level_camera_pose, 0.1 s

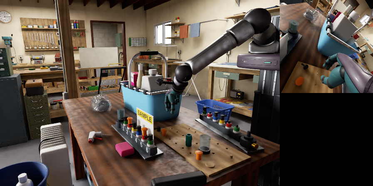R 152 310 930, 0 100 0, -20 0 98, 26, tips 15 27 124, 24 67 125, 6 68 125, -10 40 66, -21 39 59. Base. Camera 435, -1 22 97, 100 3 0
R538578483500600500480500598026t500500500i500500500m500500500r500500500l500500500 B500500500

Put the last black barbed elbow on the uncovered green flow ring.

R526579483500600500478500598026t500499500
